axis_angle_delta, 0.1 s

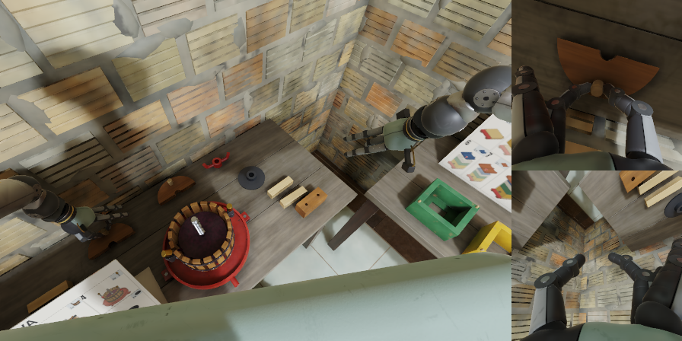R 503 -434 329, 42 -4 -91, 8 100 0, 34, tips 0 -27 145, 23 103 129, 0 25 146, -23 98 133. L 478 486 46, -2 -20 -98, -64 75 -14, 13, tips 0 17 144, 23 -92 138, 0 -14 146, -23 -94 136. Base. Camera 124 -10 871, 54 -8 -84, -15 -99 0

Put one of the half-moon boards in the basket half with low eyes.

right position: 0.0 0.0 0.0; rotation: 0.89 0.44 -0.05 0.1; gripper: 3.5; thumb: 0.0 0.0 0.0; index: 0.0 0.0 0.0; middle: 0.0 0.0 0.0; ring: 0.0 0.5 -0.5
left position: 0.1 -0.6 2.7; rotation: -0.77 -0.59 0.23 0.1; gripper: 0.0; thumb: 0.0 -2.4 -1.2; index: 0.0 0.3 0.2; middle: 0.0 3.6 -2.1; ring: 0.0 0.7 0.4
base: 0.0 0.0 0.0
